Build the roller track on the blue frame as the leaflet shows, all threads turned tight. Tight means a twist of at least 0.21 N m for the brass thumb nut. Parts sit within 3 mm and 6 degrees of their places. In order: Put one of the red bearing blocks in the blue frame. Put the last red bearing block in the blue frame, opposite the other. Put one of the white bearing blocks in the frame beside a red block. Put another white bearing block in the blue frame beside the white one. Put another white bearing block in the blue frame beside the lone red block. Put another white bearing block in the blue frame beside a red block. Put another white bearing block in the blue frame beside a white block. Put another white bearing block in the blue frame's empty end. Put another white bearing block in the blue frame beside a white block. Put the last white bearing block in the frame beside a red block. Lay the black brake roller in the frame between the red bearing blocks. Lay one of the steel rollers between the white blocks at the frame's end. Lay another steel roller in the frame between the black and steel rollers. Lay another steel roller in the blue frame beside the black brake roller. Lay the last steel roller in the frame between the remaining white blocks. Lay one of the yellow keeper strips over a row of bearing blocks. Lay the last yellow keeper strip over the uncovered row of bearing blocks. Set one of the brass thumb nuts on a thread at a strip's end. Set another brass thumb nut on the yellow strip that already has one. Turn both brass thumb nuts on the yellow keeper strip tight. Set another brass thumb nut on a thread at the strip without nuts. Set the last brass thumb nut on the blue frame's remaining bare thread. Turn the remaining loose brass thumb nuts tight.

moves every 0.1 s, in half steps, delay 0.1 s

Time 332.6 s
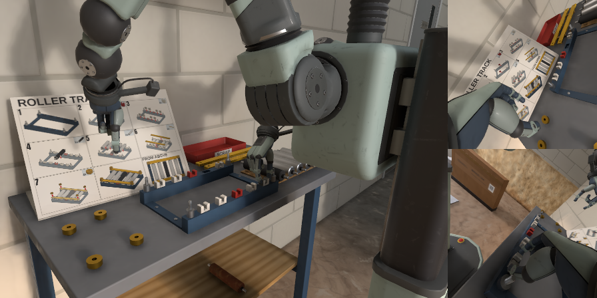C517 R529585449514597482429498429015t513520605i512557605m506538553r492536547e582500515 L443550407500600501534501406028t513489604i512433605m505463562r492466555e492451363

R503498500t500497500i500503500
R501488499t500492500i500507500m500499503r500499502
R500476494t500488500i500510500m500500505r500499504
R501464496t500487500m500500505r500499504
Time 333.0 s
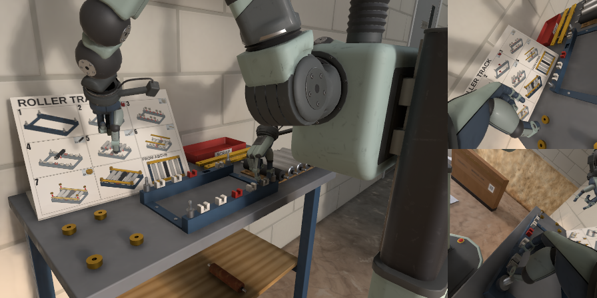C517 R528583449514597482429498429022t512515605i512563606m506537555r492535549e582498515 L443550407500600501534501406028t513489604i512433605m505463562r492466555e492451363

R501454499t501489499m500500505r500499505e517476497
R496450504500502500500t500497500m499500505r500499504
R489452511500506500500t500502500m499499504r500499504
R467458532499518501500t500504500
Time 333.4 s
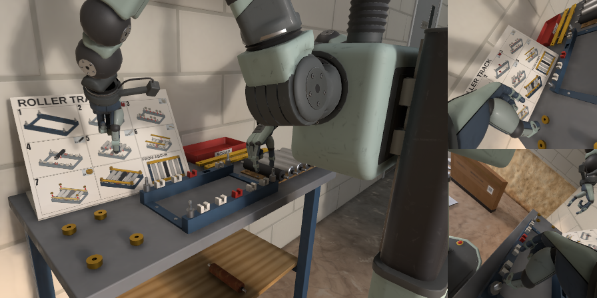C517 R527573450514597482428498431033t512507604i512568605m505537561r492534554e586493514 L444550407500600501534501406028t513489604i512433605m505463562r492466555e492451363

R445464555497530503500m500500501
R426478573496538504500t500502500
R416492583496544504500
R412500588496546504500e489522506
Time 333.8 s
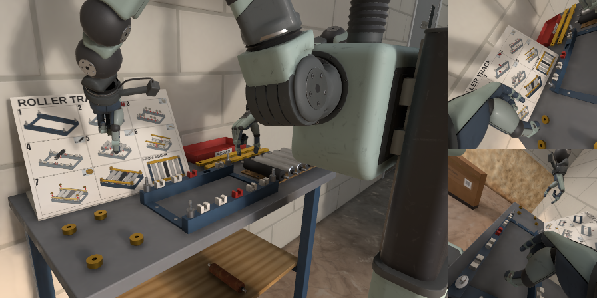C517 R512568464507597477413494452029t513510604i512568605m505537562r492534556e588492514 L443550407500600501534501406028t513489604i512433605m505463562r492466555e492451363

R412502588497546506500e482524504
R414502586497546506500e473522501
R414500586499548507500e467518499
R412498585500548506500e462518496
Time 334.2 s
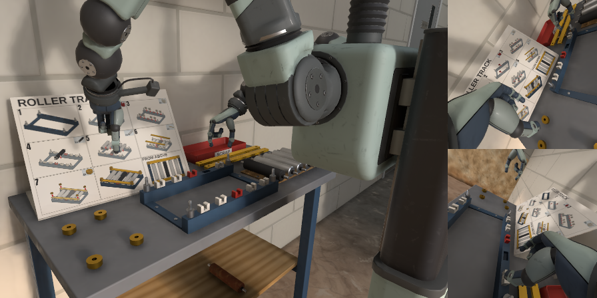C517 R495569480496596474403491479029t513511604i512568605m505537562r492534556e585496514 L443550407500600501534501406028t513489604i512433605m505463562r492466555e492451363

R412498585500548506500
R412500585500546506500
R412500585501546507500
R412500585501546507500
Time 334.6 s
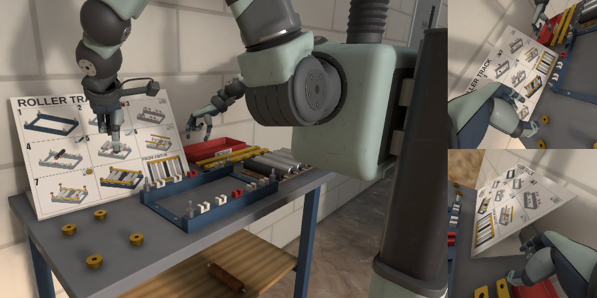C517 R476569498484596476402487513029t513511604i512568605m505537562r492534556e575499513 L443550407500600501534501406028t513489604i512433605m505463562r492466555e492451363

R415502582501546507500
R424516573501542507500
R438536562503536506500
R459560541504524504500
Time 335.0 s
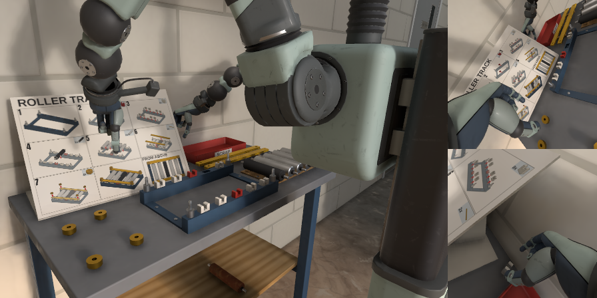C517 R457572517473595484413483545029t513511604i512568605m505537562r492534556e558507506 L443550406500600501534501406028t513489604i512433605m505463562r492466555e492451363

R479574521503512503500
R493564507501506501500
R501540501
R504516499e496522499
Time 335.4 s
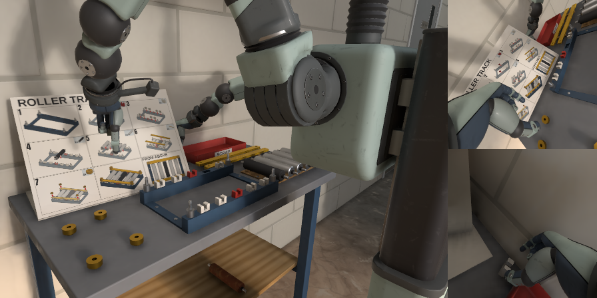C517 R453584520471595486416482551029t513511604i512568605m505537562r492534556e554515503 L443550407500600501534501406028t513489604i512433605m505463562r492466555e492451363

R504504499
hold
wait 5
R504496499
hold
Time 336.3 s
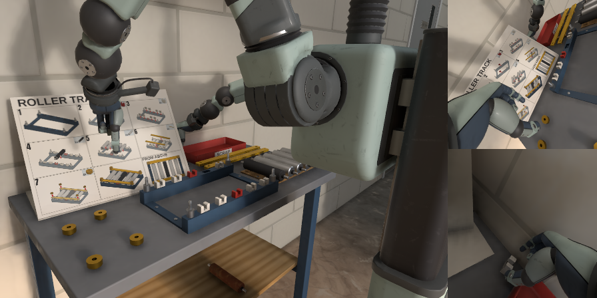C517 R454586520471595487416481551029t513511604i512568605m505537562r492534556e554517503 L443550406500600501534501406028t513489604i512433605m505463562r492466555e492451363

hold
hold
R503510500t500503500i500497500
R504522499t500507500i500493500
R500528497t500510500i500490500
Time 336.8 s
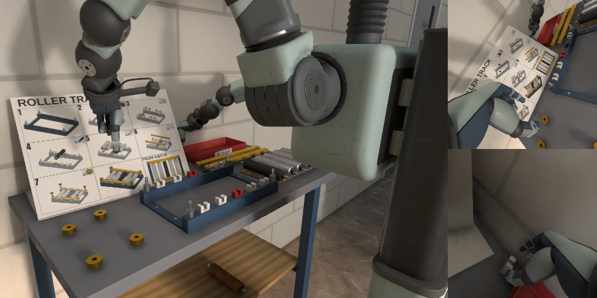C517 R454586520471595487416481551029t513511604i512567606m505537562r492534556e554517503 L443550406500600501534501406028t513489604i512433605m505463562r492466555e492451363

R497524497t500502500i500497500
R499516496t500507499i501492499m500500499r500500499
Rt500501500i500497500m500500501r500501500
Rt500503500i500496500m500500501r500501500
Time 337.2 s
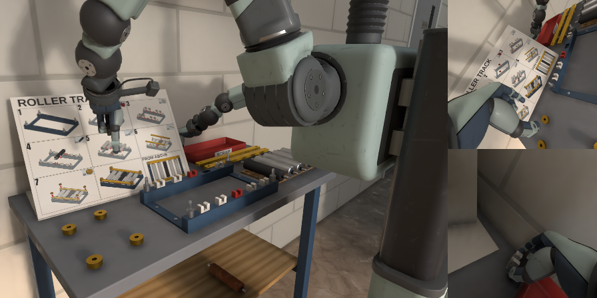C517 R453591519471595487416481551016t513519604i513558605m505537562r492534555e552521502 L443550407500600501534501406028t513489604i512433605m505463562r492466555e492451363

Rt500498500i499500500m500500501
R503498500t501506499i501492498m500500499r500500499
Rt501513497i502486496m500500497r500500497
Rt502517496i503483495
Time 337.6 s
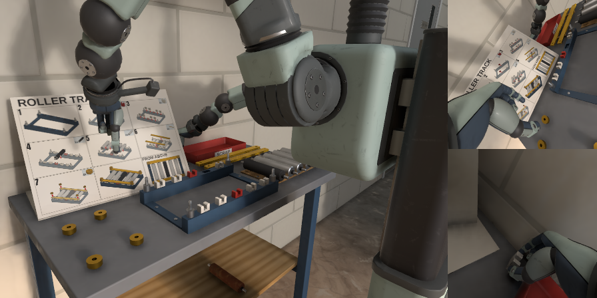C517 R453591519471595487416481551015t513519604i513557605m505537562r492534555e552521502 L443550406500600501534501406028t513489604i512433605m505463562r492466555e493451363

R504496499m500500497
R504486499t501517495m500500497r500500498
R504470499r500500498
R514444494500498500500t501515496i501487496m500500497r500500498
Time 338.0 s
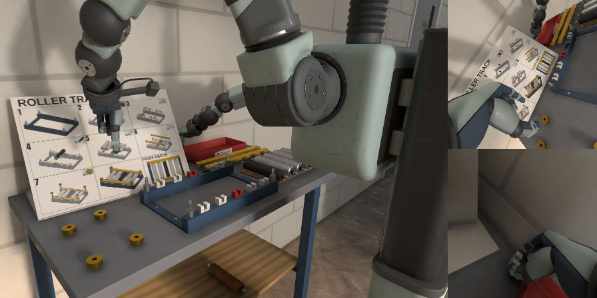C517 R453590519471595487416481551012t513521604i514554605m505537559r492534552e552520502 L443550407500600501534501406028t513489604i512433605m505463562r492466555e492451363

R527426487500494500500t501513497i501487496r500500498
R544430468500480500500t502512497i501489496m500500497r500500498
R559448446500462500500t501510498i501491498r500500498e559458534
R575464428499444501500t501508498i500493498m500500498r500501498e569470535
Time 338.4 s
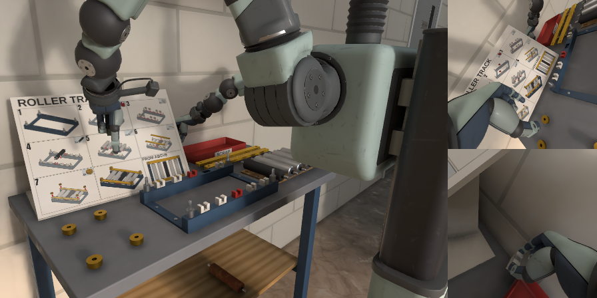C517 R458578516472595485413481545012t513521604i513555605m505537555r492534550e559509507 L443550406500600501534501406028t513489604i512433605m505463562r492466555e493451363

R582472415497432500500t501507499m500501498e566476530
R579482407499424499500t501506499i501494499m500501499
R571486401500418500500
R560496398500416500500t501505499i501495499m500500501
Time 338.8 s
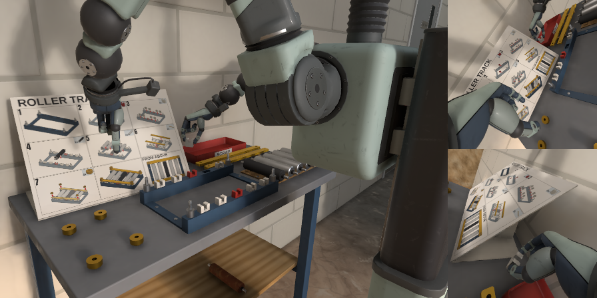C517 R474572499481595475402481502013t513521604i513555605m505537553r492535548e572503513 L444550407500600501534501406028t513489604i512433605m505463562r492466555e492451363

R547500402497418500500t500505499i500496499m500500502r500500501
R537506410499424499500t500503499i500497499
R530510425499436499500m500499503r500499502
R521528451500458500500r500499502
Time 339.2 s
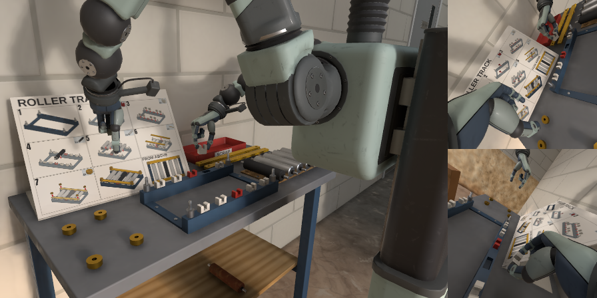C517 R485572476500595469420482443014t513520604i512556605m505537555r492535549e567501510 L443550407500600501534501406028t513489604i512433605m505463562r492466555e492451363

R513544473499476501500t500507499i501493499m500500502
R508546489t501512498i502488497m500501500r500501500
R504534496t501516496i502485495m500501498r500501498
R503518500t501513497i502487496
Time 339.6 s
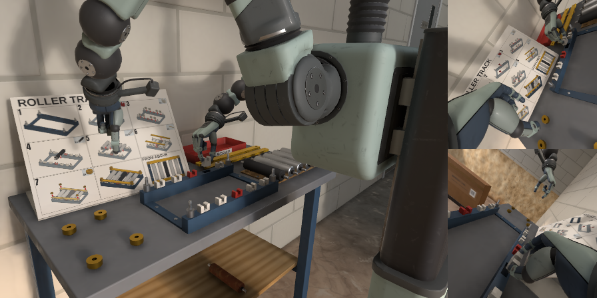C517 R487579471505595469430481432013t513521604i513555605m505537556r492535550e564504509 L443550406500600501534501406028t513489604i512433605m505463562r492466555e492451363

Rt500511497i501489497m500500498r500501498
Rt500508498i501492498m500500498
Rt500507499i501494499m500500499
Rt500505499i501495499m500500501r500499501
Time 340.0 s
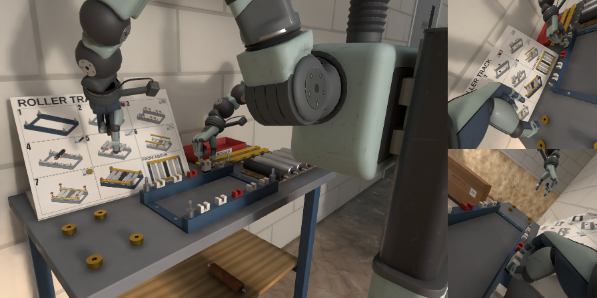C517 R487582471505595469430481432013t513521604i513555605m505537554r492536548e563506509 L443550406500600501534501406028t513489604i512433605m505463562r492466555e492451363

Rt500504499i501496499m500500502
Ri500496499m500500503r500499502
Rt500503499i500497499m500499503r500499503
Rt500504499i500496499m500499503
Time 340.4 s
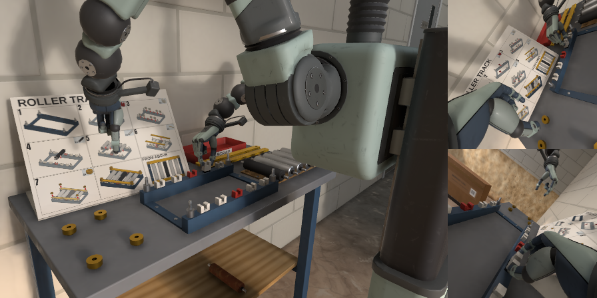C517 R487582471505595469429481432013t513520604i513556605m505537556r492535549e563506509 L443550407500600501534501406028t513489604i512433605m505463562r492466555e492451363

Rt500507499i501493499
Rt501511498i502490498m500501499r500500499
R501498499503500497500t501512498i502488497m500500498r500500498
R501500499504500496500t501510498i501490497m500500497
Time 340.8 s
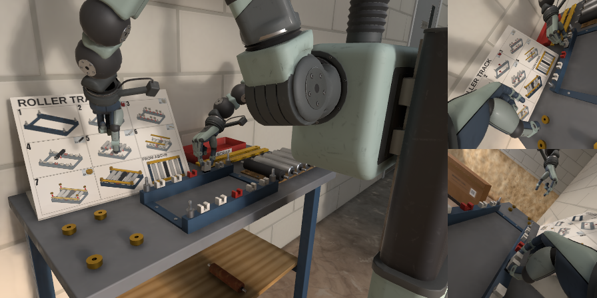C517 R487582471505595469429481432012t513521604i513555606m506536558r492534551e563506509 L443550407500600501534501406028t513489604i512433605m505463562r492466555e492451363

R501500496506500494500t501507499i501493498m500500498r500501498
R501502496507500496500t501505499i501495499m500501499
R501506499506500497500t500504499m500501501r500501500
R503510500503500497500t500503499i500497499m500500502r500500502
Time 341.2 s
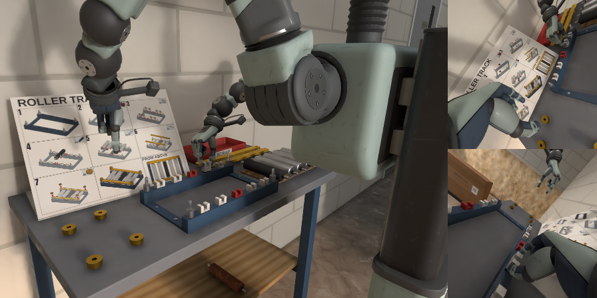C517 R487582471508596472429486431013t513521605i513555605m506537555r492535549e561504507 L443550407500600501534501406028t513489604i512433605m505463562r492466555e492451363

Rm500500503r500499503
Ri500498499
Rt500505499i500496499m500500503r500499502
Rt501508498i501492498m500500501
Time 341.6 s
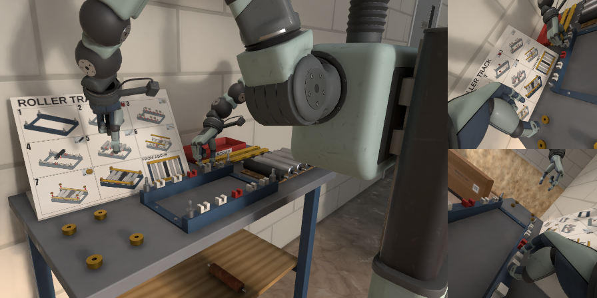C517 R487584471510596473429488431014t513520604i513556605m506537557r492534551e560504507 L443550407500600501534501406028t513489604i512433605m505463562r492466555e492451363

Rt501512497i502487497m500500498r500501498
Rt501514497i502486496r500500498
Rt501513497r500500498
Rt501512498i502489497m500500498r500500498
